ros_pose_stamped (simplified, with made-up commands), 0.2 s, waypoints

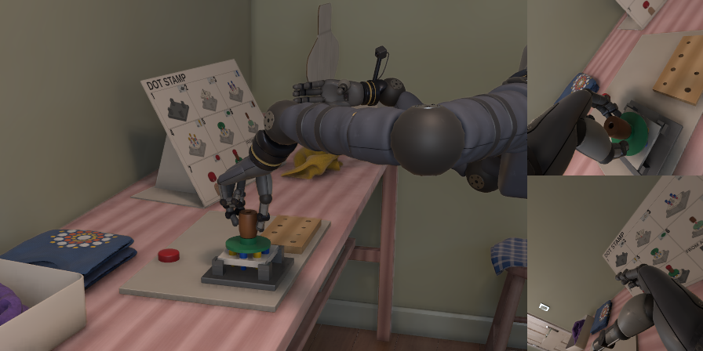R 597 -226 260, 14 99 6, 99 -14 -3, 96, tips 15 -12 123, 21 106 124, 4 106 125, -13 107 122, -28 104 102. L 521 330 114, 0 0 -100, -93 36 0, 39, tips 15 -19 124, 24 -73 125, 6 -74 126, -10 -40 64, -21 -38 58. Base. Camera -49 1543 562, 39 -88 -26, -91 -41 0
right_pose: {position: {x: 0.5966, y: -0.2264, z: 0.2604}, orientation: {x: -0.526, y: -0.442, z: -0.541, w: 0.485}}
right_gripper: {position: 0.0960}
right_thumb: {thumb_x: 0.0149, thumb_y: -0.0120, thumb_z: 0.1231}
right_index: {index_x: 0.0211, index_y: 0.1057, index_z: 0.1242}
right_middle: {middle_x: 0.0039, middle_y: 0.1063, middle_z: 0.1253}
right_ring: {ring_x: -0.0125, ring_y: 0.1067, ring_z: 0.1216}
right_little: {little_x: -0.0281, little_y: 0.1044, little_z: 0.1022}
left_pose: {position: {x: 0.5212, y: 0.3300, z: 0.1135}, orientation: {x: -0.567, y: 0.823, z: 0.002, w: 0.000}}
left_gripper: {position: 0.0392}
left_thumb: {thumb_x: 0.0145, thumb_y: -0.0193, thumb_z: 0.1244}
left_index: {index_x: 0.0239, index_y: -0.0733, index_z: 0.1255}
left_middle: {middle_x: 0.0063, middle_y: -0.0738, middle_z: 0.1258}
left_ring: {ring_x: -0.0103, ring_y: -0.0404, ring_z: 0.0636}
left_little: {little_x: -0.0212, little_y: -0.0384, little_z: 0.0575}
base: {forward: 0.0000, left: 0.0000, turn_left: 0.000}

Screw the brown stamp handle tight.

right_pose: {position: {x: 0.5967, y: -0.2265, z: 0.2603}, orientation: {x: -0.526, y: -0.442, z: -0.541, w: 0.485}}
left_pose: {position: {x: 0.5220, y: 0.3299, z: 0.1137}, orientation: {x: -0.704, y: 0.710, z: 0.002, w: 0.000}}
left_gripper: {position: 0.0391}
left_thumb: {thumb_x: 0.0147, thumb_y: -0.0200, thumb_z: 0.1244}
left_index: {index_x: 0.0239, index_y: -0.0732, index_z: 0.1255}
left_middle: {middle_x: 0.0063, middle_y: -0.0731, middle_z: 0.1258}
left_ring: {ring_x: -0.0103, ring_y: -0.0403, ring_z: 0.0655}
left_little: {little_x: -0.0206, little_y: -0.0388, little_z: 0.0587}
base: {forward: 0.0001, left: 0.0000, turn_left: 0.000}
